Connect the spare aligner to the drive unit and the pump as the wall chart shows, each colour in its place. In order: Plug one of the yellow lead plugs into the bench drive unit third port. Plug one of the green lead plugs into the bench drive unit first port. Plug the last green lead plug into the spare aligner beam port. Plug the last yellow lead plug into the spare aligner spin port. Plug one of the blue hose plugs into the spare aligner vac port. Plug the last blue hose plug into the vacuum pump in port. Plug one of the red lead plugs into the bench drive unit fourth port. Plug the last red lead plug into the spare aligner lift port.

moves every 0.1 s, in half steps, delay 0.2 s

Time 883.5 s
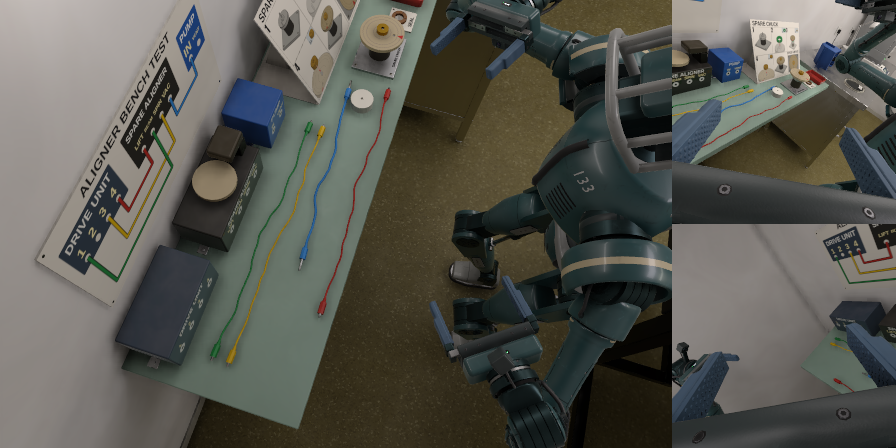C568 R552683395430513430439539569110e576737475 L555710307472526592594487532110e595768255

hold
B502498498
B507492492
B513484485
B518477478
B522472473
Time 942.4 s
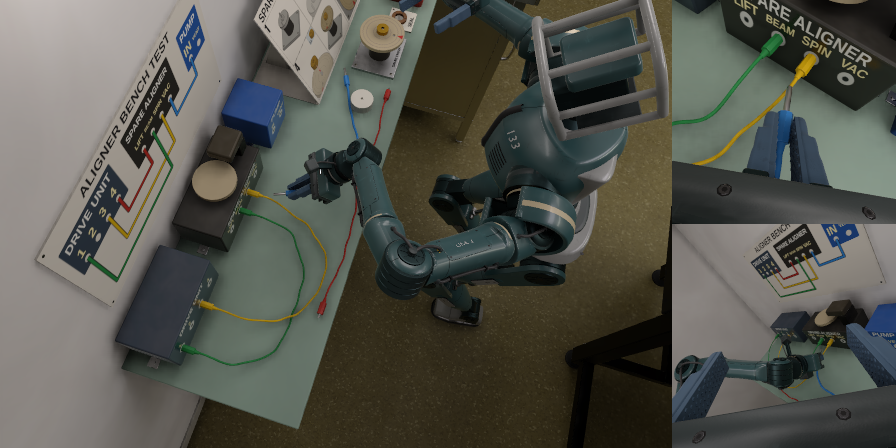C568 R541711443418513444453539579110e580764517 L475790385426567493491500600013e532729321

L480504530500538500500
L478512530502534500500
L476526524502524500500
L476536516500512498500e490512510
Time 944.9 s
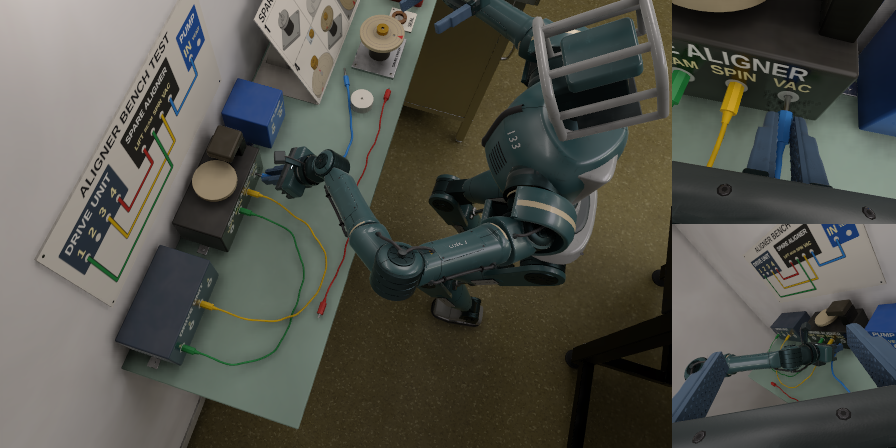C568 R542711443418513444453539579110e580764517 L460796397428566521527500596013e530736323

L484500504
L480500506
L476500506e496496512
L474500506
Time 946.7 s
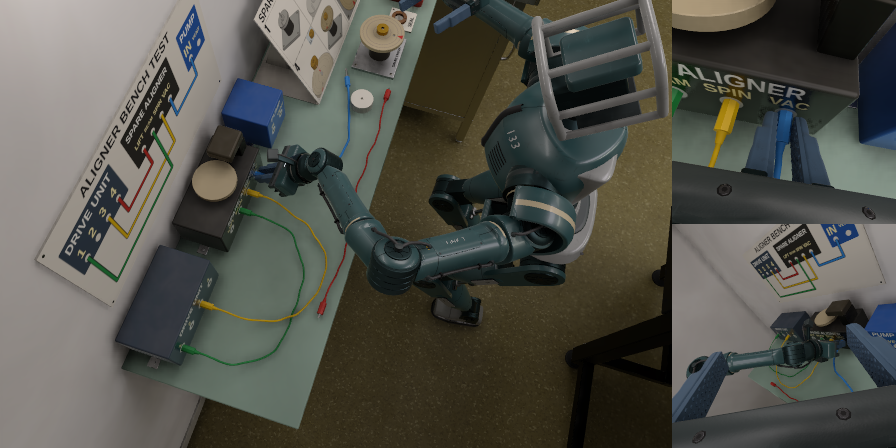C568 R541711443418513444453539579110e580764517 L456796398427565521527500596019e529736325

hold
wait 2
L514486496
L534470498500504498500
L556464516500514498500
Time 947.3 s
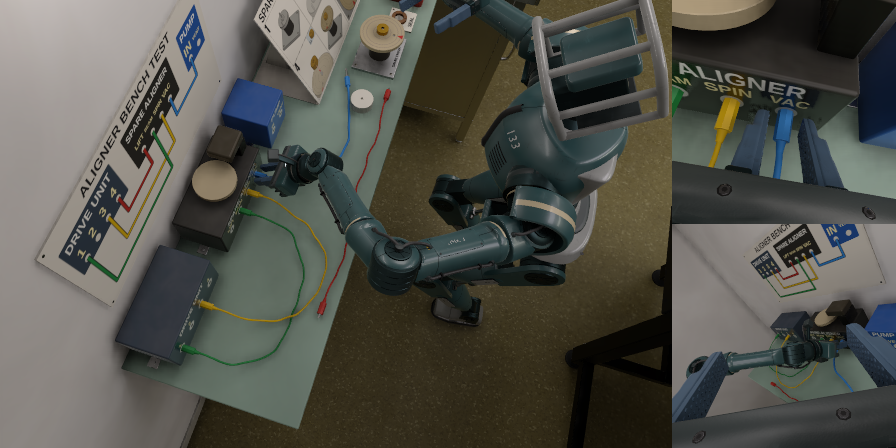C568 R541711443418513444453539579110e580764517 L456796398427565521527500596029e529736325

L570470540498522498500e514474490
L570482560498530496500e506476506
L566494572498534496500e498484516
L562500574498536496500e494490524
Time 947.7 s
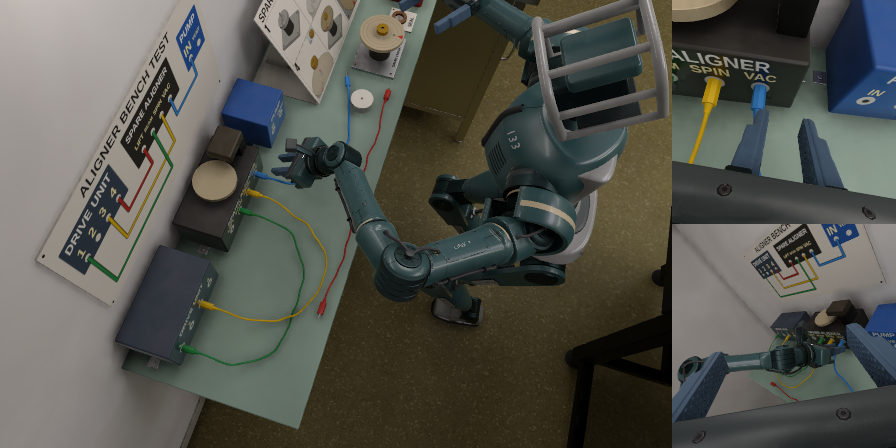C568 R541711443418513444453539579110e580764517 L469789403431566529539500592029e532732321

L562502574498536496500e492494530
L562500576498536496500e492492532
L562502574498536496500e492490536
L560502574498536496500e492490538
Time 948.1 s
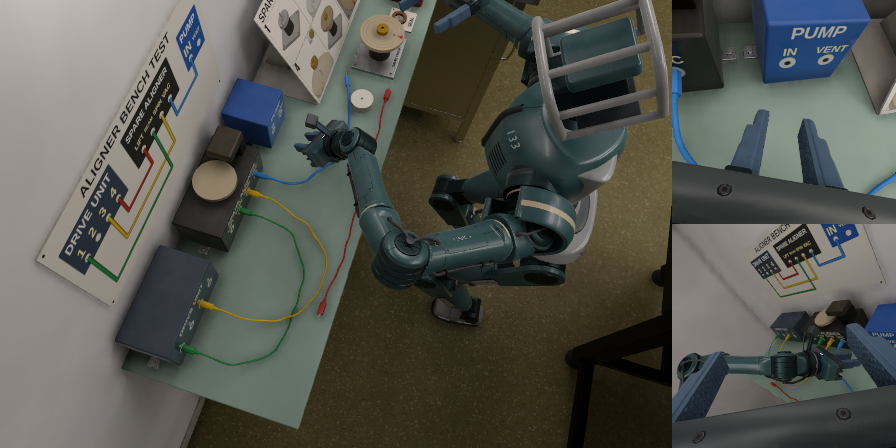C568 R541711443418513444453539579110e580764517 L483788420443569545562500579029e531729326

L562500574498536496500e492492542
L562500572498536496500e492494544
L562502572496536498500e492494548
L562502574496536498500e492498552
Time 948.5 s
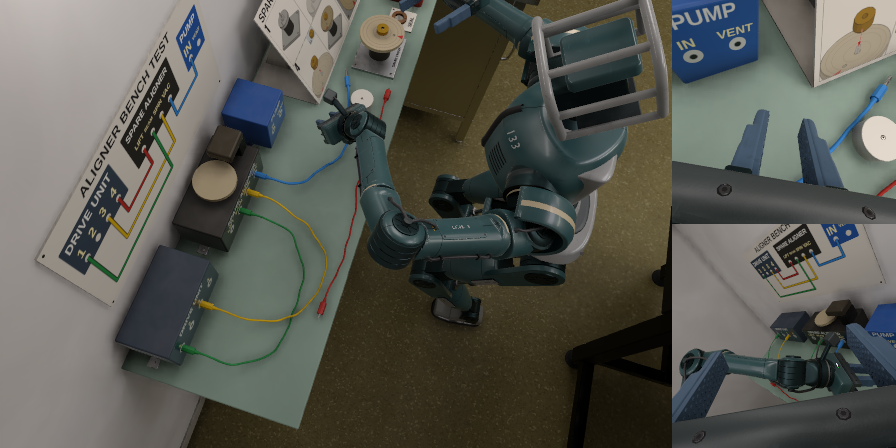C568 R541711443418513444453539579110e580764517 L496788436458571557581500559029e529727334

L562504574498534498500e492504554
L552514576498530498500e490514562
L538526576498526498500e488524568
L518532562498516498500e490526558
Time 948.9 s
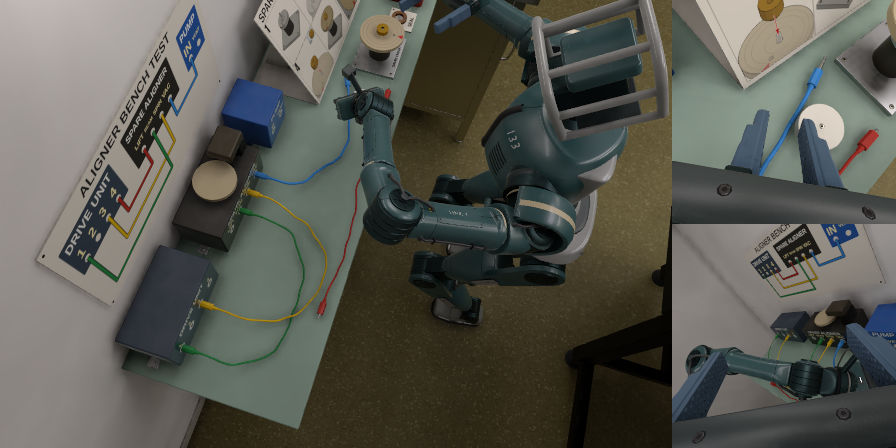C568 R541711443418513444453539579110e580764517 L509789452475573564593500536029e528726346

L502528542500506500500
L498518520
hold
hold
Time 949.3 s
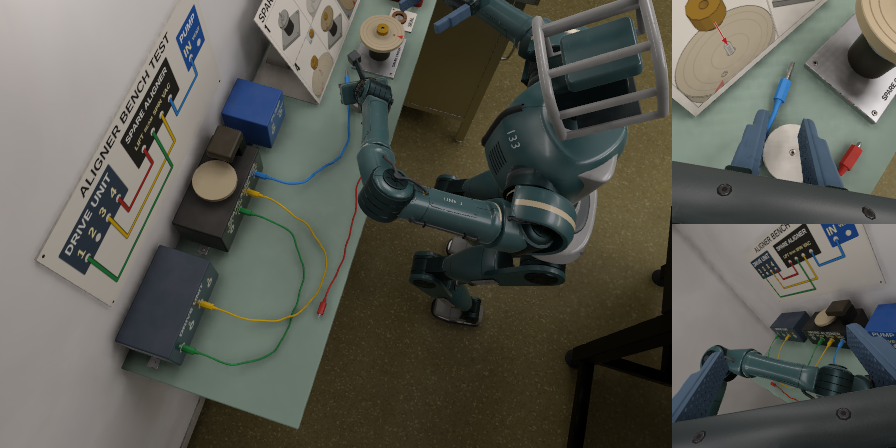C568 R541711443418513444453539579110e580764517 L512795464482574565596500527029e526731358

hold
hold
L492504520
L484508540500498500500
L480516552
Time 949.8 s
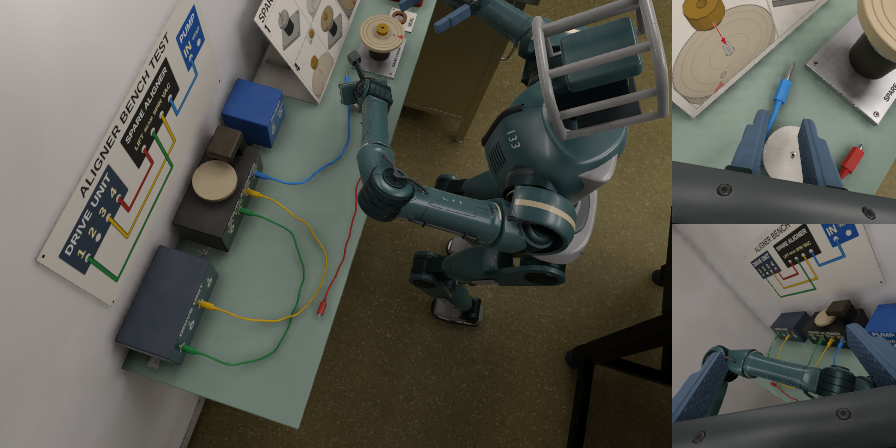C568 R541711443418513444453539579110e580764517 L512796465481574565596500527029e526732359

L480520550500498500500
L486528534
L494532520502498500500
L496532510
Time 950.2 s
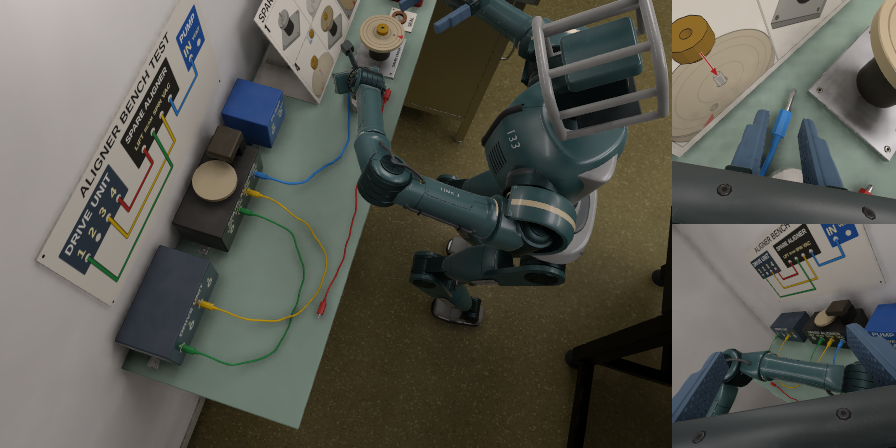C568 R541711443418513444453539579110e580764517 L508799475481574564596500528029e526737368

L498528506
L500518502
hold
L500500500
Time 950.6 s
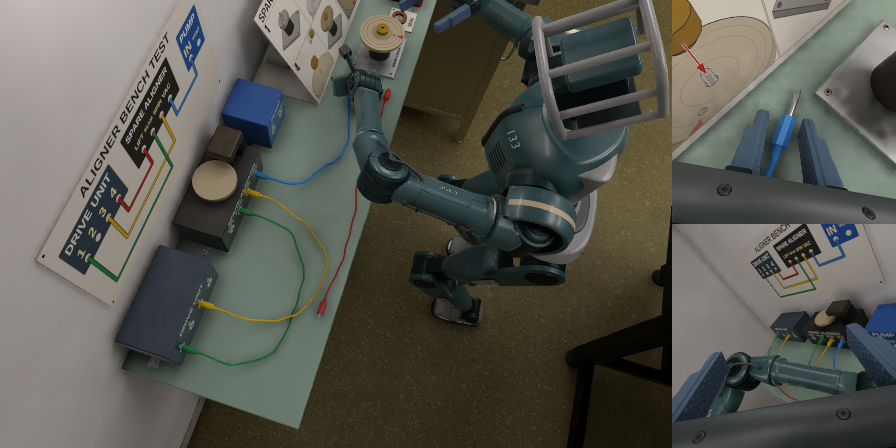C568 R541711443418513444453539579110e580764517 L507806477481574565596500529029e526741372

L500500500500500500471
hold
hold
hold
L498500500
